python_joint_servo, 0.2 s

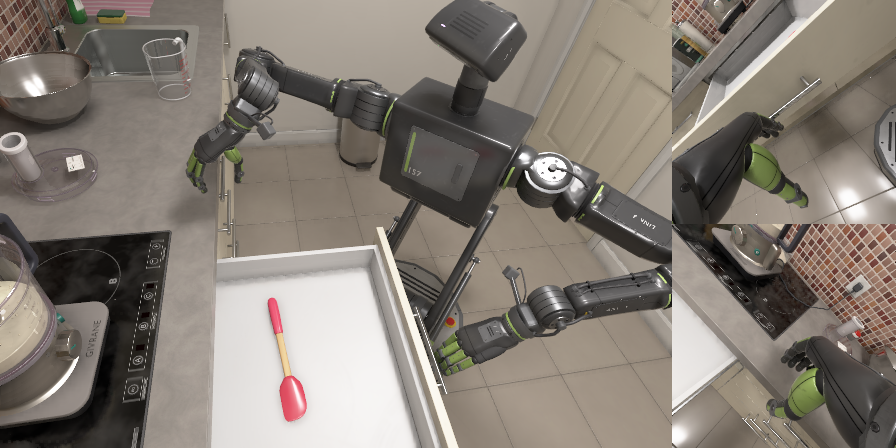R joints 109 75 -84 121 -109 98 -110, 428 -360 987, 0 -1 -100, 87 -49 0, 60, tips 15 9 124, 21 85 126, 4 85 125, -13 85 122, -28 87 109. L joints 64 86 -84 134 71 -39 6, 343 246 770, 2 -1 -100, -70 71 -2, 96, tips 15 12 123, 21 -104 125, 4 -100 127, -13 -106 122, -28 -104 102. Torso joints 293. Camera 857 200 1585, -59 -35 -73, -57 82 7
right.servo_j([1.904, 1.303, -1.474, 2.114, -1.910, 1.706, -1.912])
right.gripper.move(0.060)
right.move_thumb(0.015, 0.009, 0.124)
right.move_index(0.021, 0.085, 0.126)
right.move_middle(0.004, 0.085, 0.125)
right.move_ring(-0.013, 0.085, 0.122)
right.move_little(-0.028, 0.087, 0.109)
left.servo_j([1.110, 1.505, -1.462, 2.332, 1.233, -0.677, 0.107])
left.gripper.move(0.096)
left.move_thumb(0.015, 0.012, 0.123)
left.move_index(0.021, -0.104, 0.125)
left.move_middle(0.004, -0.100, 0.127)
left.move_ring(-0.013, -0.106, 0.122)
left.move_little(-0.028, -0.104, 0.102)
torso.move(0.293)

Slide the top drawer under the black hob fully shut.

right.servo_j([1.904, 1.304, -1.474, 2.112, -1.909, 1.707, -1.914])
right.gripper.move(0.061)
right.move_thumb(0.015, 0.009, 0.125)
right.move_index(0.021, 0.084, 0.126)
left.servo_j([1.202, 1.321, -1.529, 2.255, 1.128, -0.704, 0.253])
left.move_index(0.021, -0.106, 0.124)
left.move_middle(0.004, -0.109, 0.125)
left.move_ring(-0.013, -0.107, 0.122)
